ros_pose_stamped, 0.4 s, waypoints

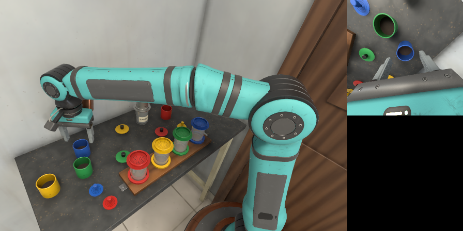R 574 488 87, 0 0 -100, 50 87 0, 74. Camera 32 492 613, 62 -46 -63, -51 -85 12
pose: {position: {x: 0.5736, y: 0.4876, z: 0.0869}, orientation: {x: -0.259, y: -0.966, z: 0.001, w: 0.001}}
gripper: {position: 0.0737}

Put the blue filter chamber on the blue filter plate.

pose: {position: {x: 0.5732, y: 0.4887, z: 0.0650}, orientation: {x: -0.265, y: -0.964, z: 0.000, w: 0.001}}
gripper: {position: 0.0667}
